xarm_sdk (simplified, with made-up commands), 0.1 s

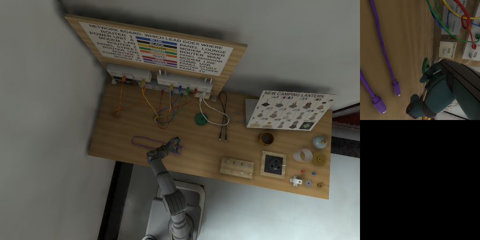R 504 94 48, -5 -69 -72, 100 -7 0, 17, tips 14 19 91, 14 60 92, 5 37 62. Base. Camera 411 88 1356, 19 2 -98, 18 -98 1
arm.set_servo_cartesian([503.9, 94.2, 48.0, 180.0, 44.0, 86.2])
arm.set_gripper_position(178)
arm.move_thumb(13.5, 18.8, 90.8)
arm.move_index(14.2, 60.0, 91.9)
arm.move_middle(5.1, 36.5, 62.4)
base.move(0.0, 0.0, 0.0)

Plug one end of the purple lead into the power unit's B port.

arm.set_servo_cartesian([504.0, 93.9, 37.5, 179.9, 43.9, 86.3])
arm.move_thumb(13.6, 18.7, 90.8)
arm.move_index(13.9, 59.8, 92.3)
arm.move_middle(5.1, 36.6, 61.8)
base.move(-0.2, 0.3, 0.0)
